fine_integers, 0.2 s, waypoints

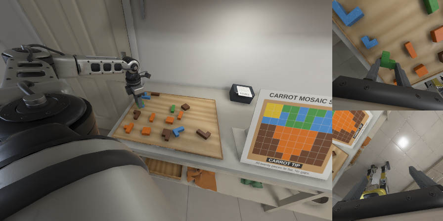R 367 -255 393, 0 0 -100, 0 -100 0, 110. L 319 545 89, 1 -1 -100, -15 -99 1, 38. Base. Head 49 42. Camera 95 63 495, 49 56 -67, 75 -66 0
36677,-25497,39316,-31412,8,-8,11000,31937,54497,8855,31256,-2374,225,3811,0,0,0,8501,7343

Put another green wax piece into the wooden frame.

36685,-25491,39311,-31415,7,-4,11000,31917,54484,8843,31260,-2345,223,0,102,-1,-19,8486,7344
